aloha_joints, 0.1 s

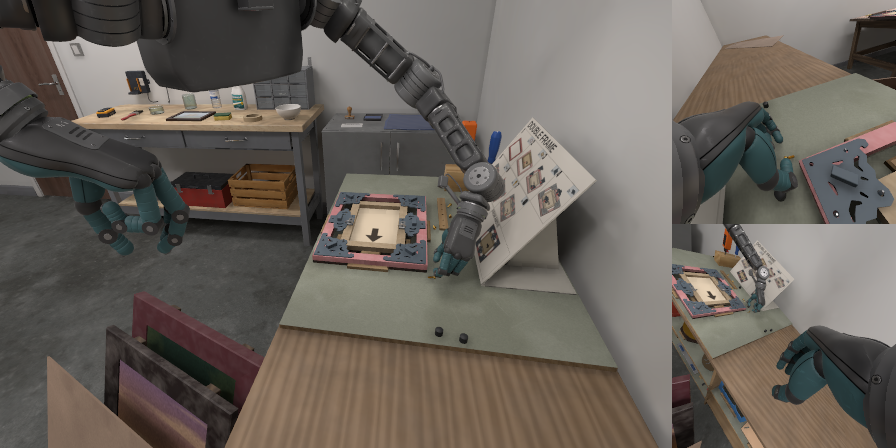R joints 61 105 -71 122 120 -51 -50, 381 -400 1193, 0 0 -100, 58 82 0, 25, tips 15 27 125, 24 67 126, 6 67 125, -10 40 66. L joints 41 34 -71 68 103 -49 -46, 477 117 878, -34 -18 -92, -48 88 1, 17, tips 17 -24 107, 18 -67 108, 6 -44 74, -10 -40 66. Torso joints 548. Base. Camera 749 -490 1392, -59 62 -52, 74 67 -5
[0.714, 0.601, -1.245, 1.192, 1.800, -0.847, -0.801, 0.17, 0.017, -0.024, 0.107, 0.018, -0.067, 0.108, 0.006, -0.044, 0.074, -0.010, -0.040, 0.066, 1.060, 1.834, -1.235, 2.121, 2.089, -0.891, -0.870, 0.26, 0.015, 0.027, 0.125, 0.024, 0.067, 0.126, 0.006, 0.067, 0.125, -0.010, 0.040, 0.066, 0.548, 0.000, 0.000, 0.000]

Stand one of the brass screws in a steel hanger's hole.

[0.699, 0.547, -1.215, 1.070, 1.839, -0.857, -0.868, 0.14, 0.017, -0.027, 0.107, 0.018, -0.064, 0.108, 0.006, -0.044, 0.075, -0.010, -0.040, 0.065, 1.060, 1.834, -1.236, 2.121, 2.090, -0.890, -0.871, 0.26, 0.015, 0.026, 0.125, 0.024, 0.067, 0.126, 0.006, 0.067, 0.125, -0.010, 0.040, 0.066, 0.548, 0.000, 0.000, 0.000]
